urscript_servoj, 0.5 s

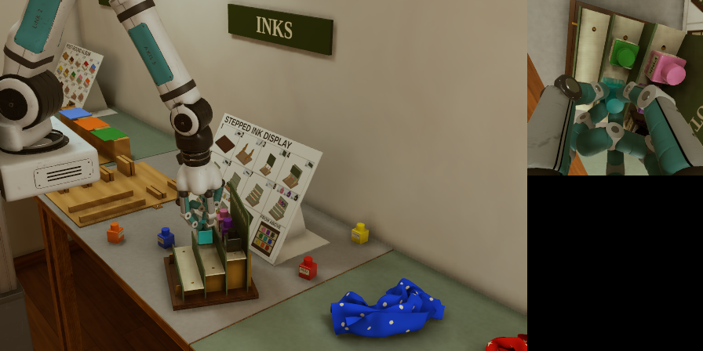R joints 45 18 135 12 24 5, 341 -249 1016, 9 2 -100, 49 -87 2, 24, tips 0 -25 146, 16 -6 149, -12 -17 93, -8 12 146, -15 -5 146. Torso joints 823. Base. Camera -229 -1285 1617, 53 75 -38, 82 -58 0
servoj([0.7839, 0.3194, 2.3648, 0.2094, 0.4149, 0.0853])
rq_move(217)
set_thumb([0.000, -0.025, 0.146])
set_index([0.016, -0.006, 0.149])
set_middle([-0.012, -0.017, 0.093])
set_ring([-0.008, 0.012, 0.146])
set_little([-0.015, -0.005, 0.146])
set_torso([0.823])
set_base([0.000, 0.000, 0.0000])

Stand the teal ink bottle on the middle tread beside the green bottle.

servoj([0.7802, 0.3483, 2.3606, 0.2186, 0.3883, 0.0790])
rq_move(240)
set_index([0.005, -0.002, 0.143])
set_ring([-0.003, 0.005, 0.142])
set_little([-0.009, -0.002, 0.143])
set_base([0.000, 0.000, -0.0002])
